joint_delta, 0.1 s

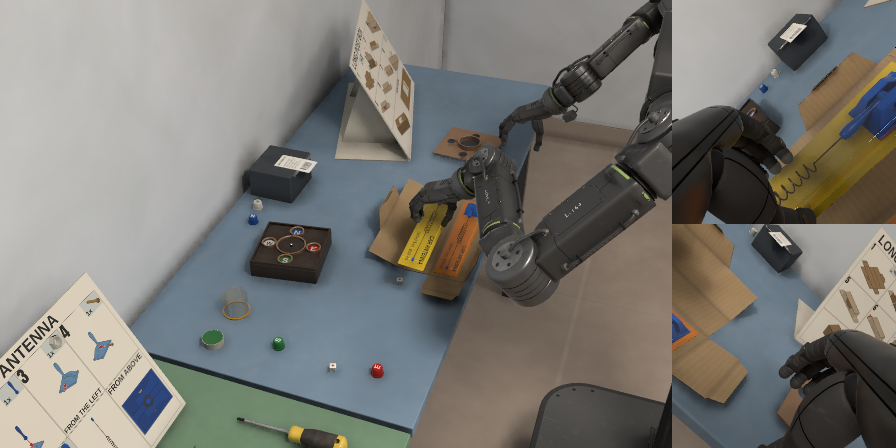R joints 29 84 -70 136 9 -49 79, 379 -281 897, 9 1 -100, 99 8 9, 62, tips 12 2 105, 18 77 106, 3 76 105, -10 77 102, -23 78 91. L joints 41 31 -70 113 8 -80 70, 491 58 888, 13 -1 -99, -99 6 -13, 39, tips 12 -14 104, 18 -65 105, 3 -65 105, -10 -65 102, -23 -61 92. Torso joints 779. Base. Camera 135 1431 1920, 31 -74 -60, -93 -37 -3

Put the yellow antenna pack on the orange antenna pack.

R500499500499499500500501t500500500i500500500m500500500r500500500l500500500 L471439445467399523532485t501479495i500513498m500506499r500503500l500499500 B500500500
